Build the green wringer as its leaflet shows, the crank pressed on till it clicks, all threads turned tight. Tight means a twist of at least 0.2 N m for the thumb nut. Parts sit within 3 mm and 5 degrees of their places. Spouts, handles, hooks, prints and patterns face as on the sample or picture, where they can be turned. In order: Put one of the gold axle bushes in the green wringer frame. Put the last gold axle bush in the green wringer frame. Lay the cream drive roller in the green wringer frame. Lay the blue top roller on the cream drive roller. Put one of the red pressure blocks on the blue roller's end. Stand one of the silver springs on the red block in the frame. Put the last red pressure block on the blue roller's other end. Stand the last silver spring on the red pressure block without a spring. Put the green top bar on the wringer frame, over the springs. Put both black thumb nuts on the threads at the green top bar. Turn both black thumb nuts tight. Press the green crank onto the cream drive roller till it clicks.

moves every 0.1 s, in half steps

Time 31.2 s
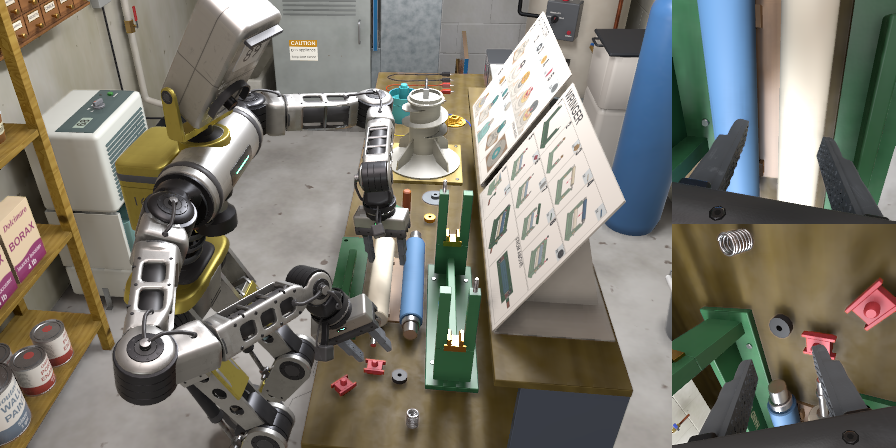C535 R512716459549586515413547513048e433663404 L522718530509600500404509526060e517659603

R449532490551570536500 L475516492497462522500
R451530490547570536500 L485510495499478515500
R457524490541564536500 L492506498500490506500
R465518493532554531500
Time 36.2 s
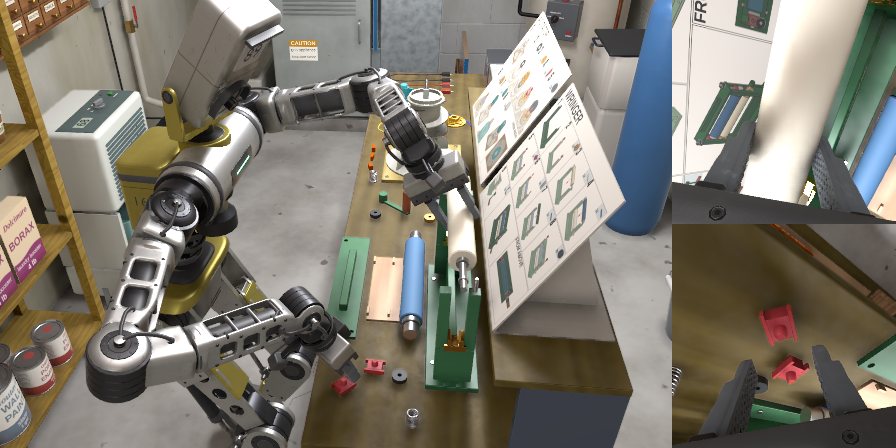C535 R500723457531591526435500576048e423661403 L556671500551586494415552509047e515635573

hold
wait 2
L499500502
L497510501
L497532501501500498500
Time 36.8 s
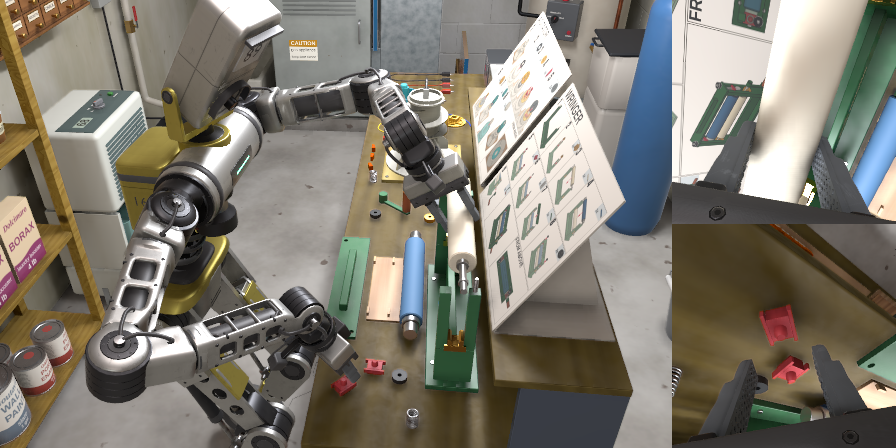C535 R500723457531591526435500576048e423661403 L556672500552585494415552509047e516636574

L497550501
L497568501
L498574499
L497580501
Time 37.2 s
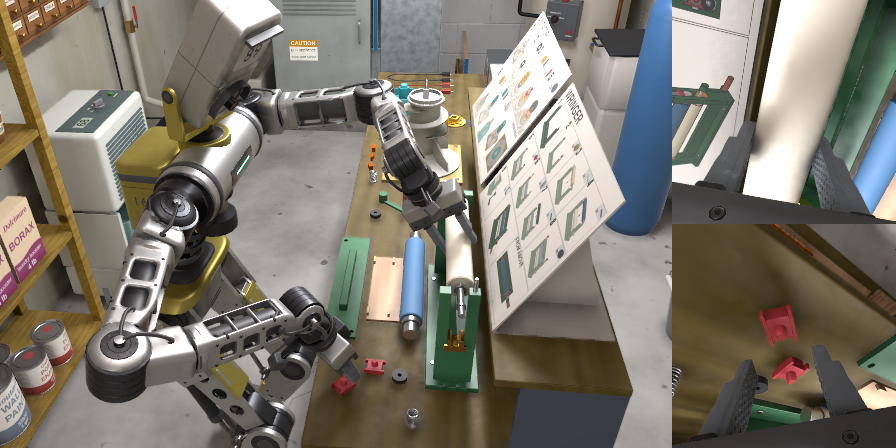C535 R500723457531591526435500576048e423661403 L556687500552585494415552509047e517643574

L497578501
L497570501
L496558499
L496542499
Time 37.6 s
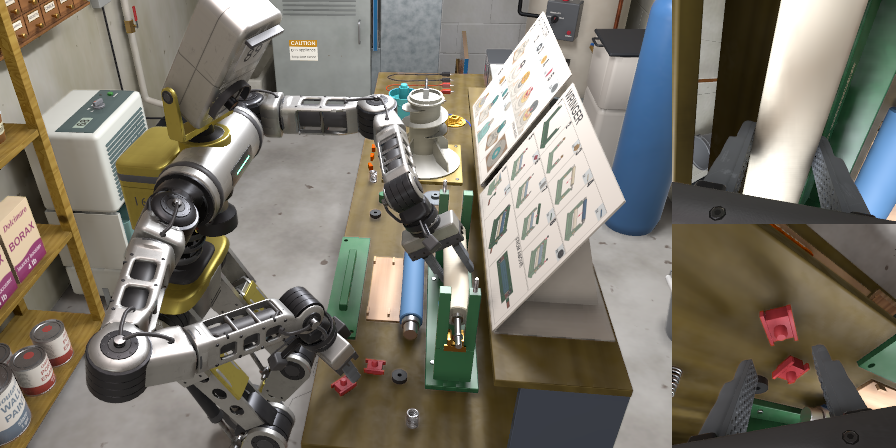C535 R500723457531591526435500576048e423661403 L556703500552585495415552509047e518652575

L496528499
L497514501
L497506501
hold
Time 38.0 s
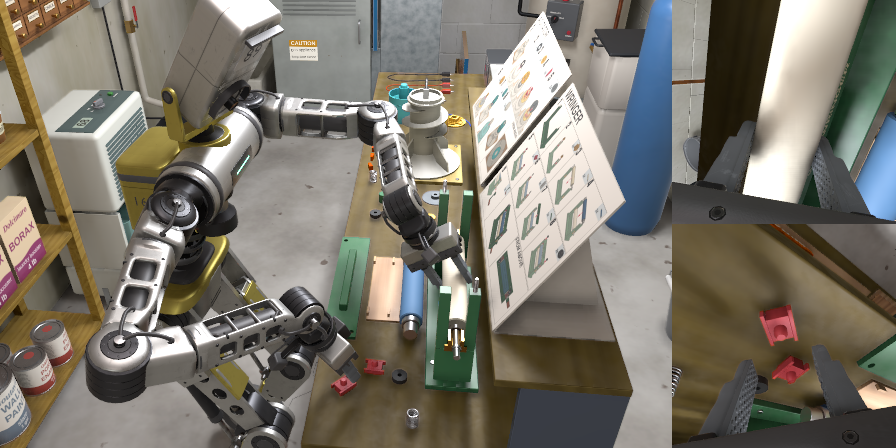C535 R500723457531591526435500576048e423661403 L556710500552585494415552509047e518654574

hold
L500500500500500500513
hold
hold
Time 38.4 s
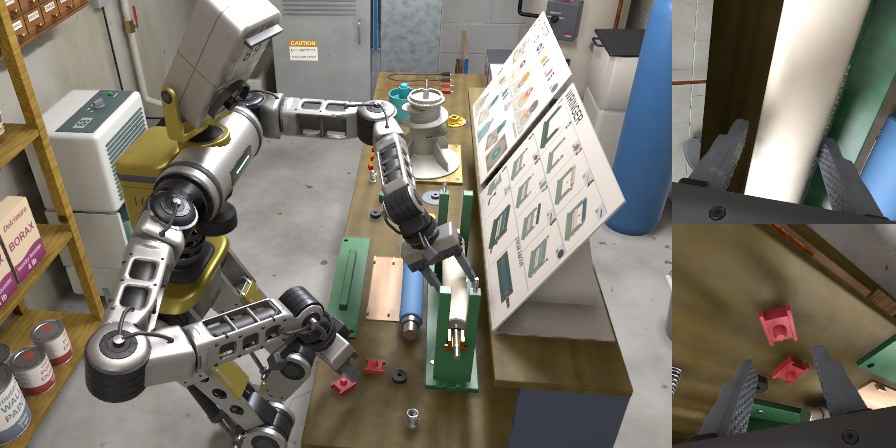C535 R500723457531591526435500576048e423661403 L556709500552585494415553509060e518654574

hold
hold
L497498501
L493492502
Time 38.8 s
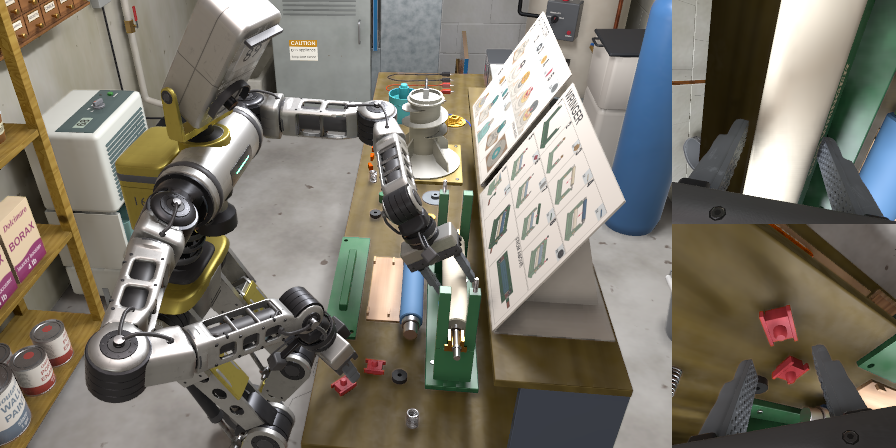C535 R500723457531591526435500576048e423661403 L556709500552585494415552509060e518654574

L487478502
L475466505
L463458511501500503500
L451460522502500507500
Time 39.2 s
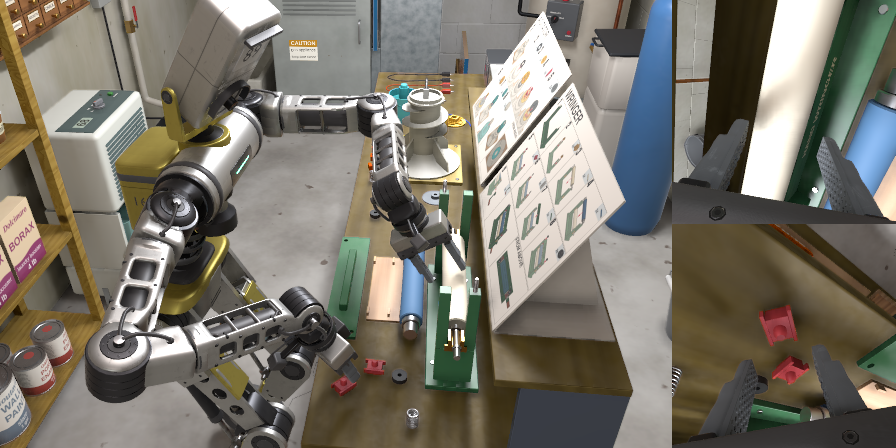C535 R500723457531591526435500576048e423661403 L549702502551586494415551510060e518651576

L440482541502500513500
L436510559501500521500
L446544575503500530500
L461566580505500535500
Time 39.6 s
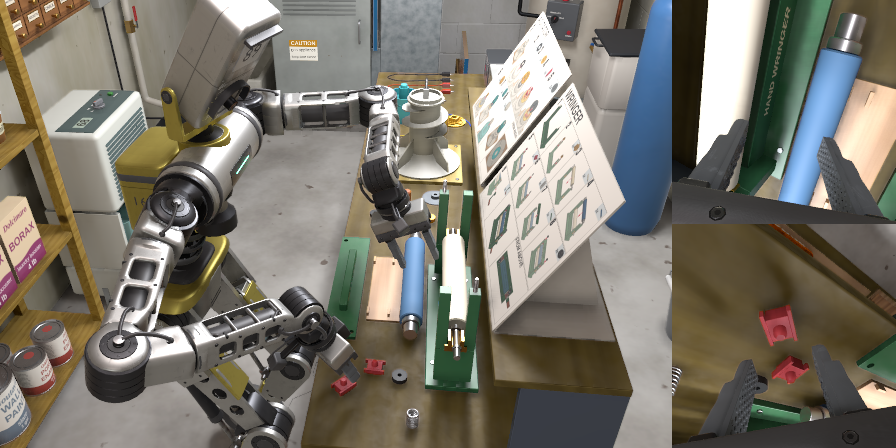C535 R500723457531591526435500576048e423661403 L537706515535593496407536510060e519651588

L482576574504500533500
L499572561504500527500
L507554542502500520500
L507532523501500511500
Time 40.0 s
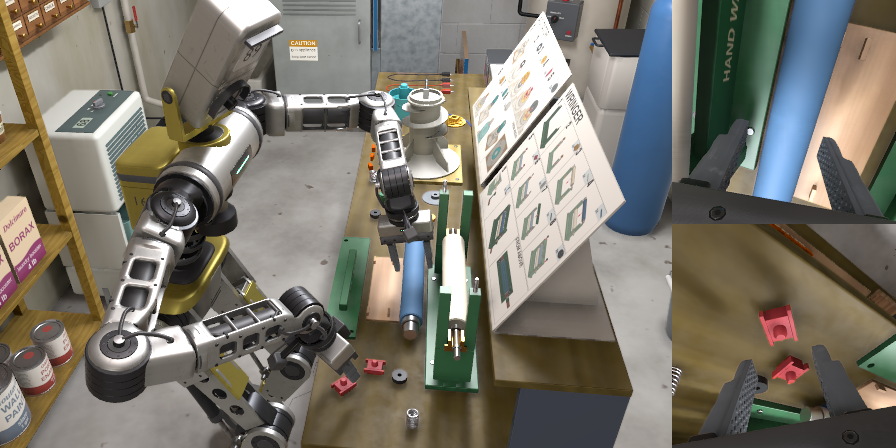C535 R500723457531591526435500576048e423661403 L537718526519598498403519511060e518659599

L504514512
hold
hold
hold
L501506498
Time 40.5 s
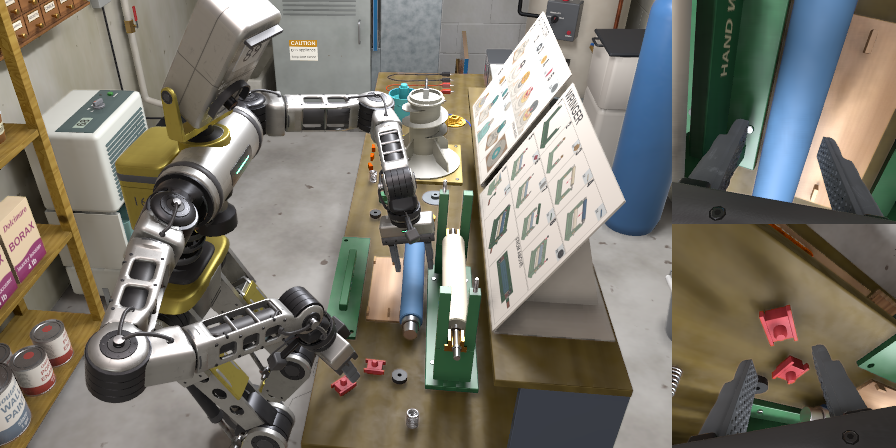C535 R500723457531591526435500576048e423661403 L537720528518598498402518511060e517660600

L501512498
L499524497e501506492
L499534497e500508494
L500538500
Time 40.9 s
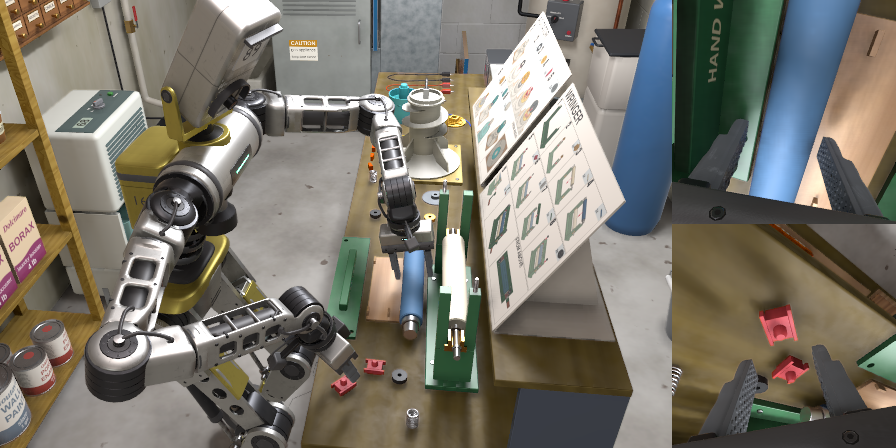C535 R500723457531591526435500576048e423660403 L537726527518598498402518511060e517661599

L501536503
L500526500
L500516500
hold
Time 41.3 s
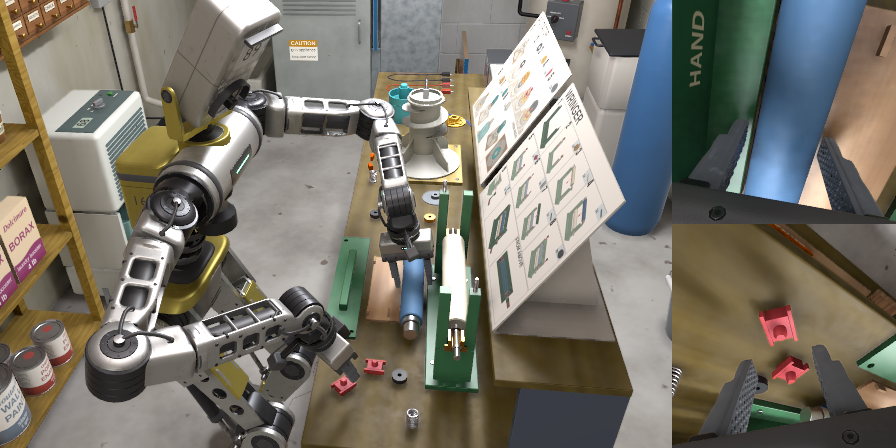C535 R500723457531591526435500576048e424660403 L537731527518598498402518511060e517664599

L500502500
hold
hold
L500500500501500503478
hold
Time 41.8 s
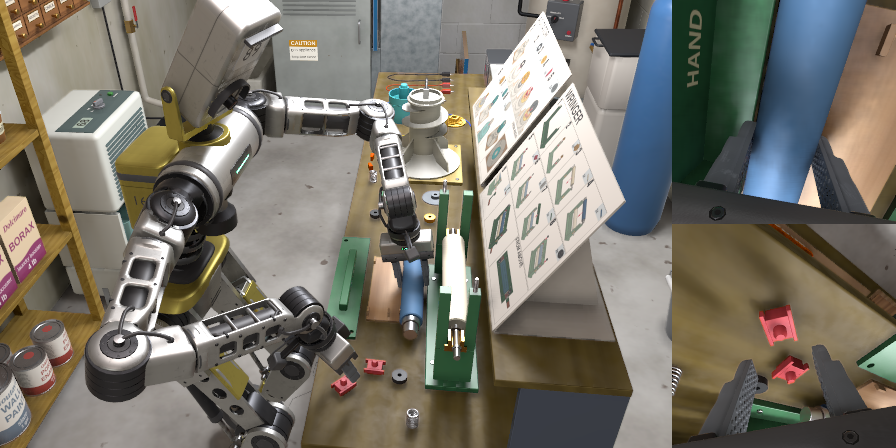C535 R500723457531591526435500576048e424660403 L537731527517599498402517511047e517664598

L500500500500500500500
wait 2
L500498500
L500492500
L501476498
